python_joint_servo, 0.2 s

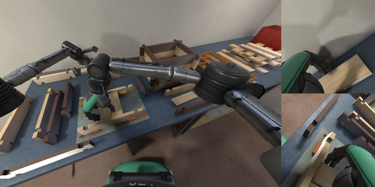R joints 88 5 -84 95 88 -76 -22, 344 153 54, 9 -24 -97, -33 91 -26, 54, tips 15 12 124, 24 81 126, 6 81 125, -10 42 57, -22 41 52. L joints 84 39 -78 52 53 -54 44, 729 368 16, 5 2 -100, -93 -38 -5, 41, tips 14 -17 124, 24 -73 125, 7 -73 125, -10 -42 56, -22 -42 51. Torso joints 225. Base. Head 0 41. Camera 146 -1 421, 65 0 -76, 0 -100 0
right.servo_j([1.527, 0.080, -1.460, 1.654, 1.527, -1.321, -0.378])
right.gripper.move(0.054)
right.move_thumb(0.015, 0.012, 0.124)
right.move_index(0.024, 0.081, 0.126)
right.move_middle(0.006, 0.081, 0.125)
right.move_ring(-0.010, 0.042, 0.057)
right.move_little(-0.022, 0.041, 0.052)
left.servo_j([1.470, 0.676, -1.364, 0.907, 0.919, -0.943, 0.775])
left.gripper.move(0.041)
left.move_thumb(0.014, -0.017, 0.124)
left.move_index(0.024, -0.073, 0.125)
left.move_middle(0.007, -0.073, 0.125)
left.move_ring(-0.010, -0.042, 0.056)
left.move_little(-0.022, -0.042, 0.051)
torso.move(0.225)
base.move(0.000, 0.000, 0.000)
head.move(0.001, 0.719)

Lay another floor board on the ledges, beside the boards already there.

right.servo_j([1.542, 0.078, -1.442, 1.654, 1.542, -1.341, -0.374])
right.gripper.move(0.053)
right.move_index(0.024, 0.082, 0.126)
right.move_ring(-0.010, 0.042, 0.058)
left.servo_j([1.468, 0.676, -1.365, 0.906, 0.916, -0.939, 0.777])
left.gripper.move(0.026)
left.move_thumb(0.016, -0.042, 0.118)
left.move_index(0.023, -0.062, 0.123)
left.move_middle(0.006, -0.062, 0.121)
left.move_little(-0.021, -0.042, 0.051)
head.move(0.000, 0.718)
